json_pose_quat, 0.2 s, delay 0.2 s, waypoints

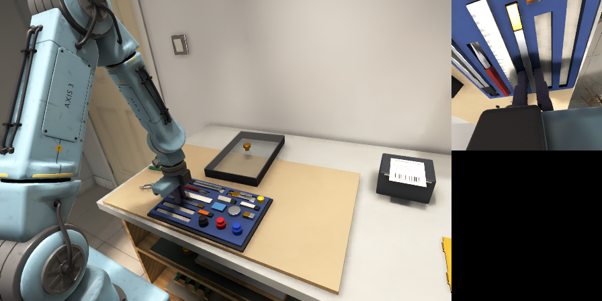R 425 66 42, 0 0 -100, -100 -1 0, 12. Base. Camera 16 -402 499, 72 50 -48, 51 -85 -12
{"arm": {"position": [0.425, 0.066, 0.042], "rotation": [0.001, -0.711, 0.703, 0.001], "gripper": 0.012}, "base": [0.000, 0.000, 0.000]}

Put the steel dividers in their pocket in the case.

{"arm": {"position": [0.426, 0.073, 0.059], "rotation": [0.001, -0.714, 0.701, 0.001]}}
